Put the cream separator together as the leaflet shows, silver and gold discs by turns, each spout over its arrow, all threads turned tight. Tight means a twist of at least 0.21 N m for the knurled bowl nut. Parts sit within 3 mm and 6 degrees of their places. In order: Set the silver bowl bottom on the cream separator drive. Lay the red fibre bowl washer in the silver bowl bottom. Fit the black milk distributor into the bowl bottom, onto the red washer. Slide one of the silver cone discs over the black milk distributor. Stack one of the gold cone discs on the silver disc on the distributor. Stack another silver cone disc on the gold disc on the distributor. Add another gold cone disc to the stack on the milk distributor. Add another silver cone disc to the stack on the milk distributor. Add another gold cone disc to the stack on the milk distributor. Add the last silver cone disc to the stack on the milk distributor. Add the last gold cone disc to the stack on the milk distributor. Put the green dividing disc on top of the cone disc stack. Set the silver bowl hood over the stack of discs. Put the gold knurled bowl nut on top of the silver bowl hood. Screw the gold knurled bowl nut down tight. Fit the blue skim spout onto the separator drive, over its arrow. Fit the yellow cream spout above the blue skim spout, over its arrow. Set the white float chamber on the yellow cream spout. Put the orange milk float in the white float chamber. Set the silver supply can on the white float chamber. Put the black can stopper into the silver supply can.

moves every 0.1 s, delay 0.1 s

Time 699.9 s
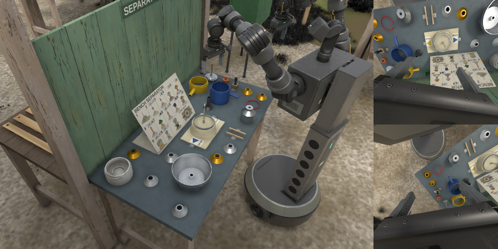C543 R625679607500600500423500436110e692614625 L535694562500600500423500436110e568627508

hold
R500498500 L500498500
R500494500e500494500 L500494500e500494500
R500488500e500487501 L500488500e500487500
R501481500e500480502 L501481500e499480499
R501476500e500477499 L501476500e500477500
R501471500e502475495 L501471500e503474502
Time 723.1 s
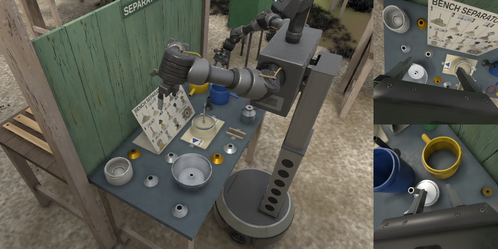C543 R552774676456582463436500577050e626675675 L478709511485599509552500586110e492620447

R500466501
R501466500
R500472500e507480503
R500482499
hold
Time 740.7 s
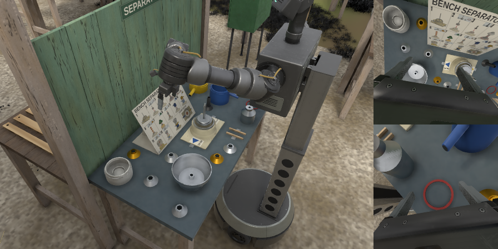C543 R613786614448582476458500591110e674684669 L478709511485599509552500586110e492620447

R500518499
R500524499
R500523500
R500518500
R500511500
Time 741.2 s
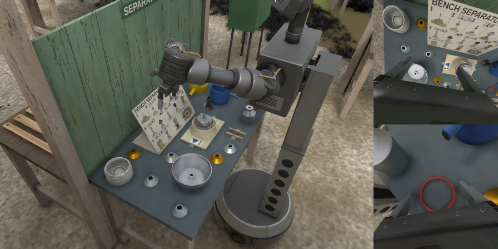C543 R613794614448582476458500591110e671690668 L477709511485599509552500586110e492620447

R500505500
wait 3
R500500500
hold
hold
R500500500500501500482
hold
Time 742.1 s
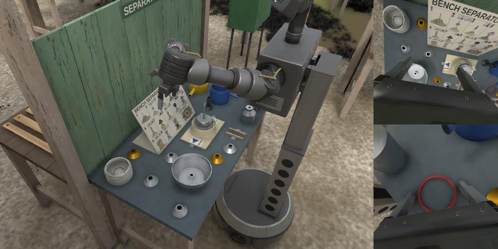C543 R613796614448582476458500591110e669692667 L478709511485599509552500586110e492620447

hold
hold
R500493500
R500481500
R500468500
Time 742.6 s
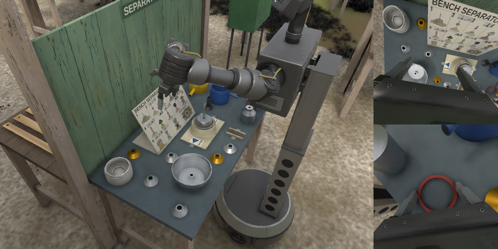C543 R613795614448582476459500591094e670692667 L477709511485599509552500586110e492620447

R501458499
R497457499
R490462499
R477469497
R462473496
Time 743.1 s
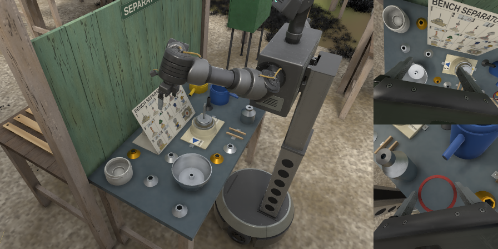C543 R611776614448582476459500591094e677679669 L478709511485599509552500586110e492620447

R450476494
R445478494e456505512
R443480493e446505512
R443482493e440503510
R443484493e436500507
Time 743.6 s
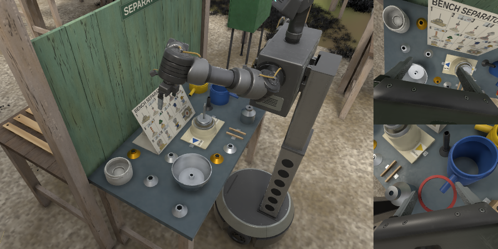C543 R586765611448582476459500591094e662680673 L477709511485599509552500586110e492620447

R443484493e434495504
R442484493e433491501
R442484491e434489497
R442484489e435487493
R444483486e436485488
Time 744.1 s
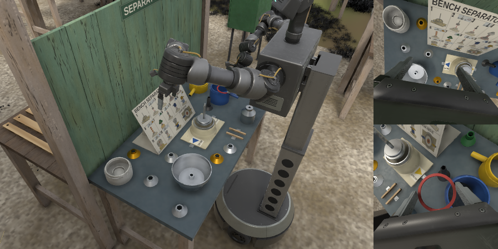C543 R558758607448582476458500591094e630678675 L477709511485599509552500586110e492620447

R445482483e439484485
R447482478e439484479
R452482473
R459482469
R467482465
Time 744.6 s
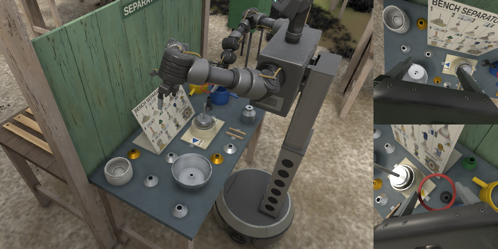C543 R532749597448582476459500591094e600671667 L477709511485599509552500586110e492620447

R475484460
R484485456
R493486451e457487465
R499486447e457485458
R504487444e457485453
